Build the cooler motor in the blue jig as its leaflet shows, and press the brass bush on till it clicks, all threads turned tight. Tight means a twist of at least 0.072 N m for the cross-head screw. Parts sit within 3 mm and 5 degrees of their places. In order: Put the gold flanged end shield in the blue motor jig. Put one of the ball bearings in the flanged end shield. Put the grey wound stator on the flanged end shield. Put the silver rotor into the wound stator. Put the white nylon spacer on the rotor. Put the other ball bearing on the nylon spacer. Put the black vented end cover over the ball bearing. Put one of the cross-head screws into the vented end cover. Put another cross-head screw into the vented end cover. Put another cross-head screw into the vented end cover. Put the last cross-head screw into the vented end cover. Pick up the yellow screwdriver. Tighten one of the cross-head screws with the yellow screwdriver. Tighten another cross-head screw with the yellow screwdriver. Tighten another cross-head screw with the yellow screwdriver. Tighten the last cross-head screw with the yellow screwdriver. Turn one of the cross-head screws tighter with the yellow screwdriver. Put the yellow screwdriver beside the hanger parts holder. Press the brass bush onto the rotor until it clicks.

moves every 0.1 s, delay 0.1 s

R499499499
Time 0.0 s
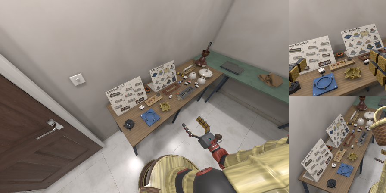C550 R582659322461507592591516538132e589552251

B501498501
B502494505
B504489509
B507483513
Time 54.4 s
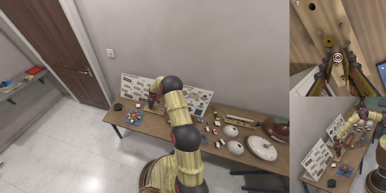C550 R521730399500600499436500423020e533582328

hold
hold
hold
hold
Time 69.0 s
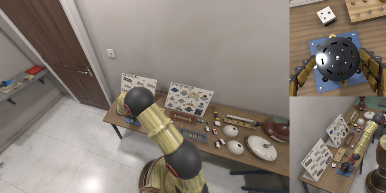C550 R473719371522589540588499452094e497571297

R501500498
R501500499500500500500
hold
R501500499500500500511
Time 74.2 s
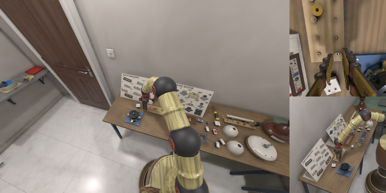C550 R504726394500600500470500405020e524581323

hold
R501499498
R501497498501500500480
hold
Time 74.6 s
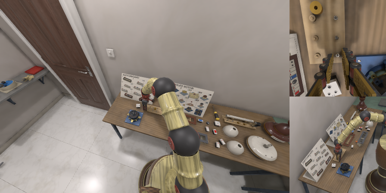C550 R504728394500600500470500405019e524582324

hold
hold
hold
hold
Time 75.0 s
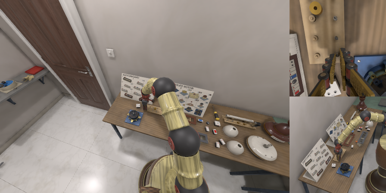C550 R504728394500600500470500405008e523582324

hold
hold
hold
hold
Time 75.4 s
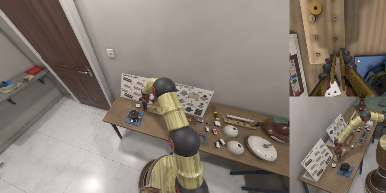C550 R504728394500600500470500405008e523582324

R501485499
R501472499
R500464499
R497464497
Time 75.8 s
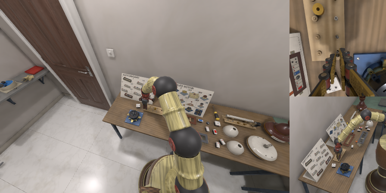C550 R504722394500600501470501405007e524578321

R485467495
R472472492499499500500
R461480489
R457486487
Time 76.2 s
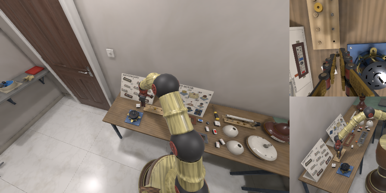C550 R497709393500600500471500404007e522571316

R455493485
R456496485
R459499487
R463501489
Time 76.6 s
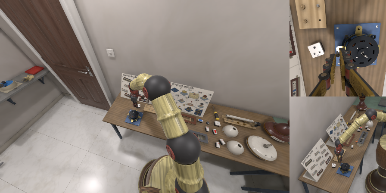C550 R477706387501600500471500404007e513570312

R475506492
R487511495
R496515497
R500515499
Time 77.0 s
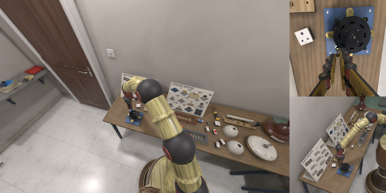C550 R466709385500600500471500404007e507574312

R502510499
R502503498
R501499498
hold
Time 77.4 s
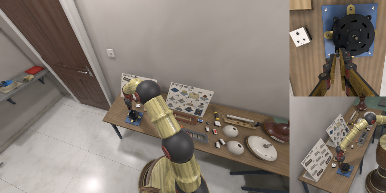C550 R465714384500600500471500404007e505576313

hold
hold
hold
R501500499
R501503500
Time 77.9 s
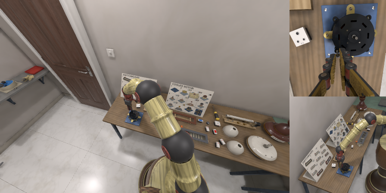C550 R465714384500600500471500404007e505577313

R502504500
R501502499
R501500499
hold
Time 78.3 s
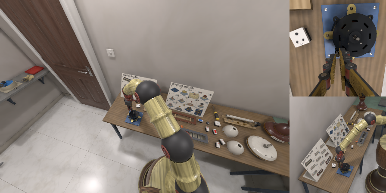C550 R465716385500600500471500404007e505578314

hold
R501500498500500501510
Re496503507
hold
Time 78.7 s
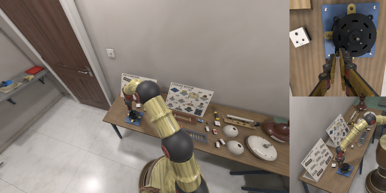C550 R465716385499600500471499404007e505578314

hold
R501500498500500500500
hold
hold
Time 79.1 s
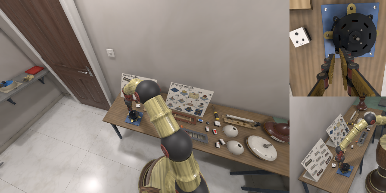C550 R465716385499600500471499404016e505577314

hold
hold
R501500499
hold
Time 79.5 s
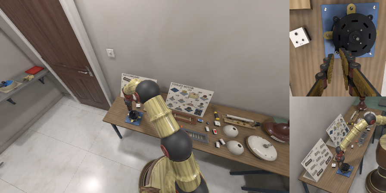C550 R465716385499600499471499404017e505577314

hold
hold
R502492498500500500503
R506486499
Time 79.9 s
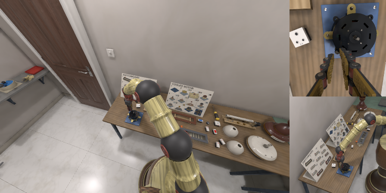C550 R465716385500600499471499404017e505577314

R517486502
R531493503
R541496505
R546498506
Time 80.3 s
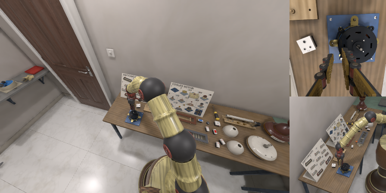C550 R475712386499600499471499404021e510574314

R548499507
R548501507501500499500
R548504506
R546506505
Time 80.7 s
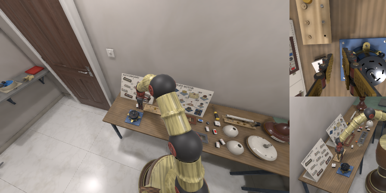C550 R495713389499600500471500404021e520571315

R542512505
R536518505
R523520503
R510517501
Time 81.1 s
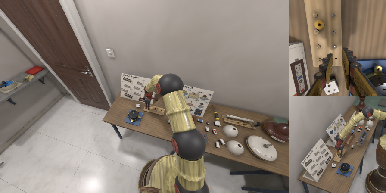C550 R512720391500600500471500404021e528573319

R502510499
R501504498
hold
hold
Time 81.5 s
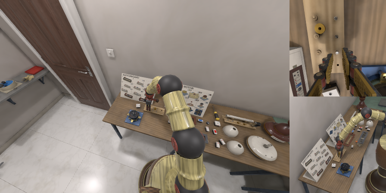C550 R513724391500600500471500404021e529576321

hold
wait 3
R500498499
hold
hold
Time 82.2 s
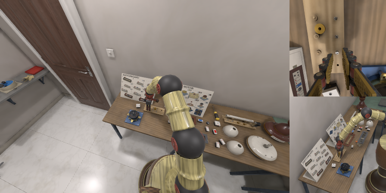C550 R513724391500600500471500404021e529577321

hold
R501503499
R501507500
R501508500
R501505499
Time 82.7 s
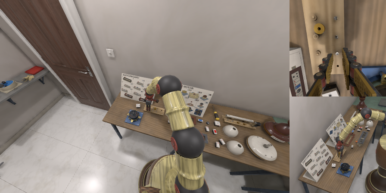C550 R513726392500600500471500404021e529578322

R501502498
hold
R501498499
R501498499500501500479
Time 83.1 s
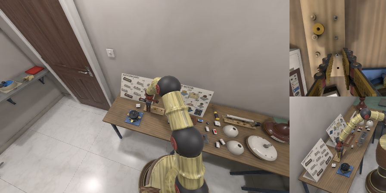C550 R513728392500600500471500404021e528579323

hold
hold
hold
hold
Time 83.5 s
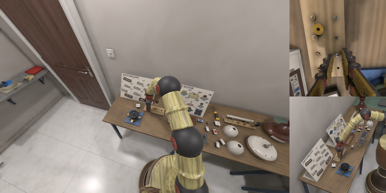C550 R513728392500600500470500405015e528579323

hold
hold
hold
hold
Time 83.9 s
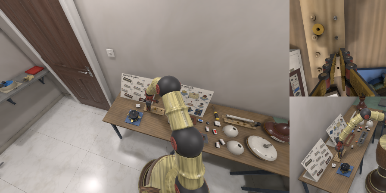C550 R513728392500600500470500405008e528579323

hold
hold
hold
R501483499
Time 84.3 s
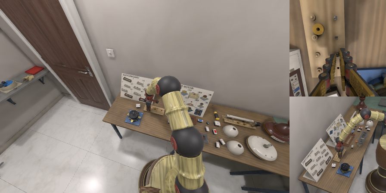C550 R513728392500600500470500405007e528579323

R500468499
R498457498
R495456495
R483458490
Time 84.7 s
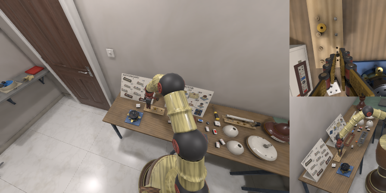C550 R512715391500600501470501405007e529572318

R471463483
R461471479
R455479477
R454487475
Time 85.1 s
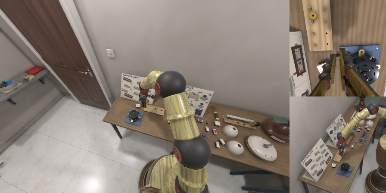C550 R498701385501600501470501405007e525562309

R453492475
R453497475
R453502474
R453508475
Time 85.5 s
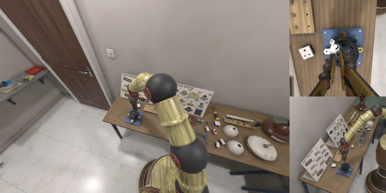C550 R477698374501600500470500405007e515560303

R457514477
R470520483
R483524490
R494524496500500502500
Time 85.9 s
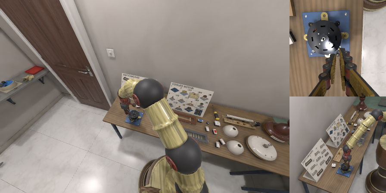C550 R462705367501600500470500405007e505564301

R500520499
R502511499
R501503498
R501499498
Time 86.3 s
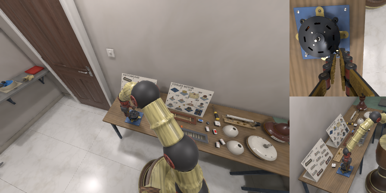C550 R460714366499600500470500405007e502569303

hold
hold
hold
hold
R500501499
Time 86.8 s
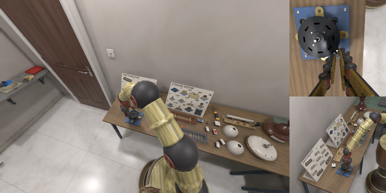C550 R460714366499600500470500405007e502569304

R500503500
R500503500
R501502499
R501501498
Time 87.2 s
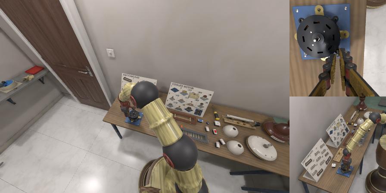C550 R460716366500600500470500405007e502570304

hold
hold
R501500499500500500510
hold
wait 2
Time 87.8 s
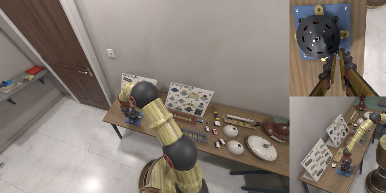C550 R459716366500600500470500405007e502571305

hold
hold
hold
hold
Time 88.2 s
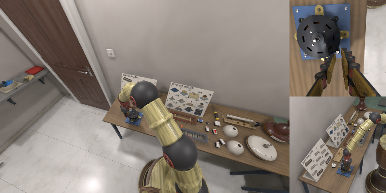C550 R459716366500600500470500405017e501571305

hold
hold
R503487499
R507475500500500500503
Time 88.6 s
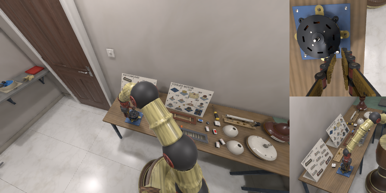C550 R459716366500600500470500405017e501571305

R518470505
R531473510
R540479515
R545486516
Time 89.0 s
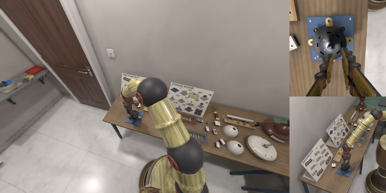C550 R469704370499600501470500405021e508564302

R546491517
R546495517
R547498516500499499500
R548501516
